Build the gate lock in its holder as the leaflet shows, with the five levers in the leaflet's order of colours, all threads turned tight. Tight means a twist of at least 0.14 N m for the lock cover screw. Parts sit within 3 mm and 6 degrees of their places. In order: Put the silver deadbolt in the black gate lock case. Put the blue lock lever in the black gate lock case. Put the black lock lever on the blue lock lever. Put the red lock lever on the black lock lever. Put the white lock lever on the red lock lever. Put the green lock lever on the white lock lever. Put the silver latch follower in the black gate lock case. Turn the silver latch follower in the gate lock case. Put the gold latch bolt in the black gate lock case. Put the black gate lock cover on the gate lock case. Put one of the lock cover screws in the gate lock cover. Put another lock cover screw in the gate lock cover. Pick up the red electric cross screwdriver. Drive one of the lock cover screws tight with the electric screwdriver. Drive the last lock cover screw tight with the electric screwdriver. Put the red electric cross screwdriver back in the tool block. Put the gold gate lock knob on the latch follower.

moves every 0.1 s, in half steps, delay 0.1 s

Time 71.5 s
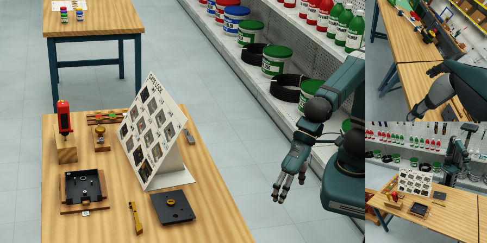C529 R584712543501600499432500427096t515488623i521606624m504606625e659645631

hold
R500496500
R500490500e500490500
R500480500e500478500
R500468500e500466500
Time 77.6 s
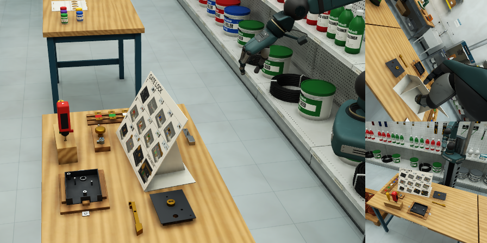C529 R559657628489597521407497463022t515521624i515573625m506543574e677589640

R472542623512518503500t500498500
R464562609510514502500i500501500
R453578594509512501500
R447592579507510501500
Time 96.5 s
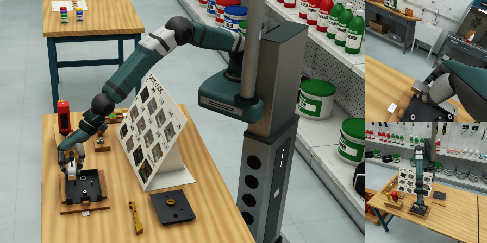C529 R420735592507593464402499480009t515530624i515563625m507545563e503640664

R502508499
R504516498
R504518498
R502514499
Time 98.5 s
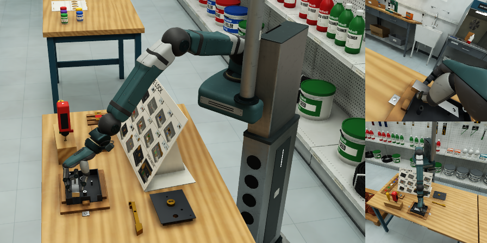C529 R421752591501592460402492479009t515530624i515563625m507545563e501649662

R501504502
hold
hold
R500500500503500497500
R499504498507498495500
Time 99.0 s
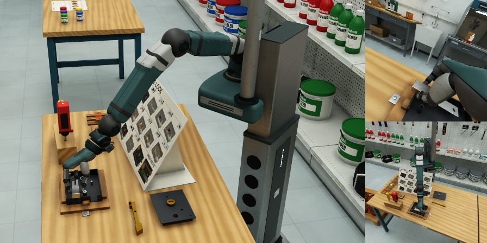C529 R422753591501592460402492479009t515530624i515563625m507545563e501649662

R500504500505498496500
R500502500
hold
R500500500
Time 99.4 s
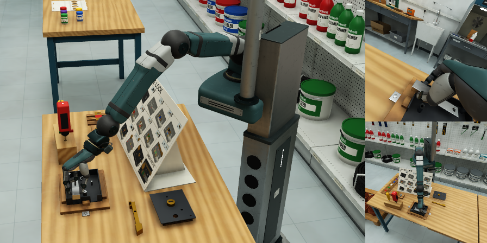C529 R422754591504593463402496478009t515530624i515563625m507545563e500651661

R499500503
R501502502
R501502502503498501500
R503502501
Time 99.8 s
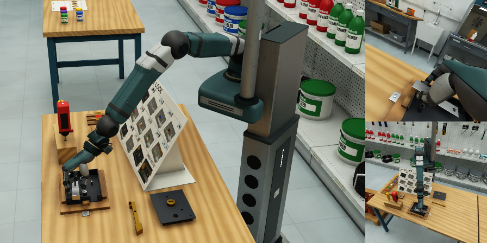C529 R421754591504593463402496478009t515530624i515563625m507545563e500651661

R503502501503496501500
R503504501503496501500
hold
R502502499
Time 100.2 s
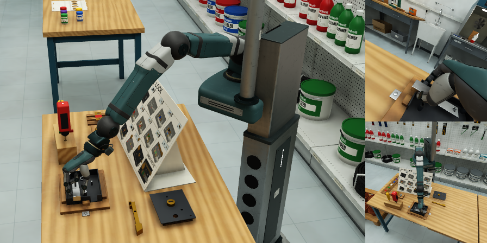C529 R422755591504594465403495476009t515530624i515563625m507545563e500652661

R500504500499502498500
R499508503497502499500
R499510503
R501510502
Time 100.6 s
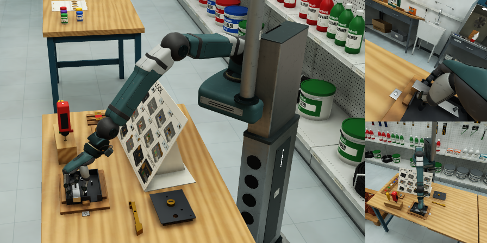C529 R422757591504593464403496477009t515530624i515563625m507545563e500653661

R500504500500500500500
hold
hold
Rt501523492i504476490
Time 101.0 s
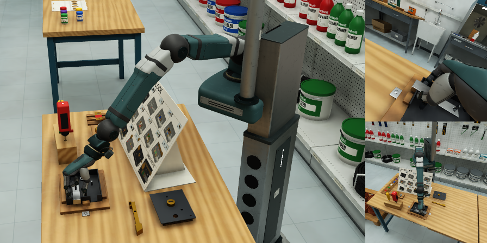C529 R422758591504593464403496477009t515530624i515563625m507545563e500654661

Rt500508498i501491498
Rt500499500i500501500
R501500502t500497500i500503500
R501500502i500503500
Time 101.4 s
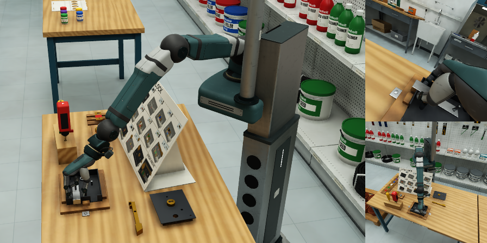C529 R422758591504593464403496477011t515529624i515564626m507545563e500654661

Rt500498500
Ri500501500
Rt499498500
hold
Rt499498500
Rt499498500
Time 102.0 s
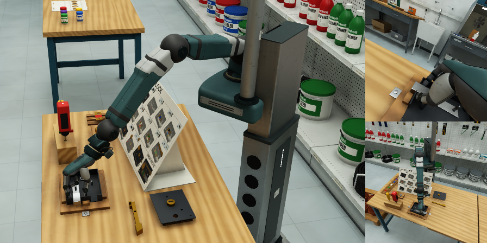C529 R422758591504593464403496477014t516527624i515566625m507545563e500654661

R500498500
R500488500t499497500i500502500
R500476500
R500458500t499500500i500500499m500499503
R502446499t500502500i500499500m500499507
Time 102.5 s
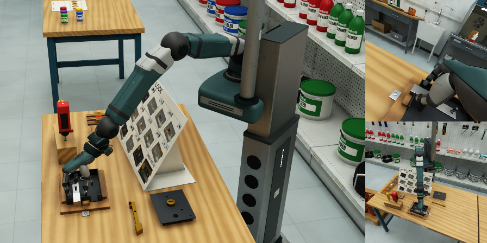C529 R422755591504593464403496477017t515524624i515567625m507545563e500652661

R500450500m500498507
R501464502t500502500m499499506
R500482500m499500505
hold
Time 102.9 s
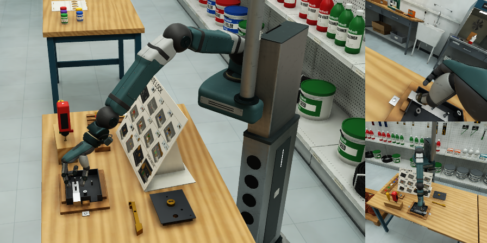C529 R422746591504593464403495477013t515527624i515567626m506543570e502645663

hold
Rm500501502
hold
Rt500496501i500505501m500500501
Rt500484502i499518502
Rt500471501i500529500
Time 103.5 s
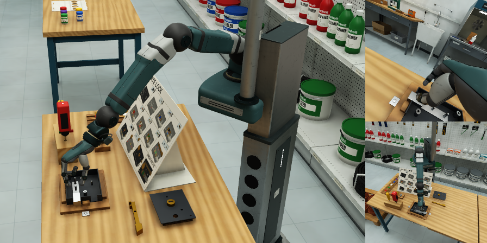C529 R422745591504593464403496477014t515526624i515567626m506544574e502645663

Rt500467499i500531498
Rt500474497i501523496
hold
hold
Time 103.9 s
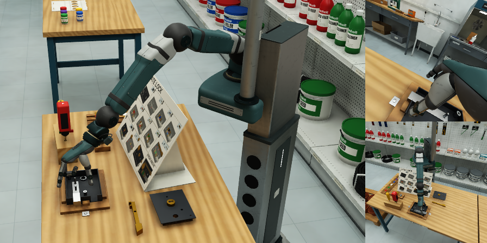C529 R422746591504593464403496477064t515494625i515601625m506543574e502645663

hold
hold
hold
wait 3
R506490515499504498500t500506502i499494502
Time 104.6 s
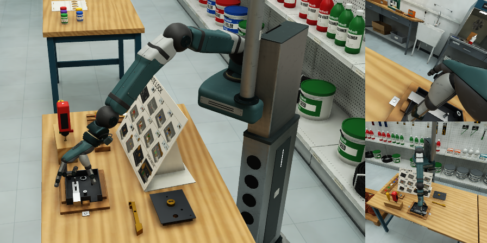C529 R422746591504593464403496477072t515488623i516606624m506543574e502645663

R512478532499506494500t500516501i499482498
R521460559500512489500i500483498
R530448581499518487500t500511499i500488495
R539438592498520486500t500507494i501488484
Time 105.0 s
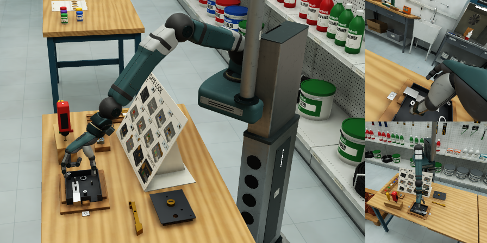C529 R425740600507593463401501484049t515502625i515588623m506543574e503637666

R544432599499522483500t501510487i501489485
R548432597501522482500t501511484i501494490
R550432596501522482500t500507488i500498496
R553432595501522482500t499504498i501495498m500500499
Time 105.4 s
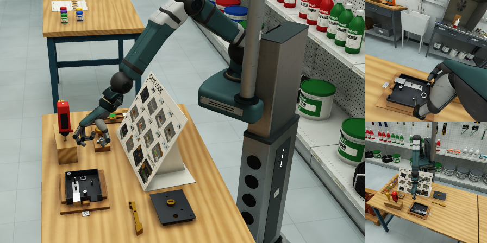C529 R435726620511591461401512499031t516514611i516577608m506543574e511618677

R556430596501524482500t500502497i500499499m500500501
R559430592499524483500t500506498i500496499m500500499
R560430590499524483500t501501497i500502501m500500501
R561430587501526482500t500500499
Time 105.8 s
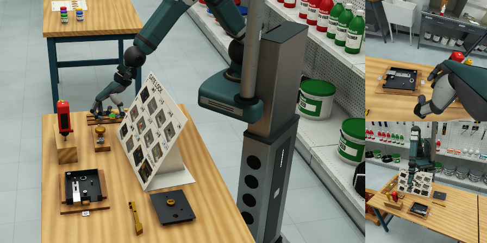C529 R447711639514589457404523516025t516519607i516574607m506543574e525602690

R563430586500526480500
R561432591500532478500
R554436596500540474500
R538446605498552466500
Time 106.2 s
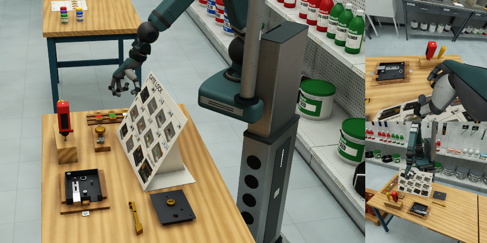C529 R460697658517587453414536536027t516518607i517576608m506543575e542592702

R517458612500566459500
R497472614500576454500
R481486614502580454500
R477496614504582453500
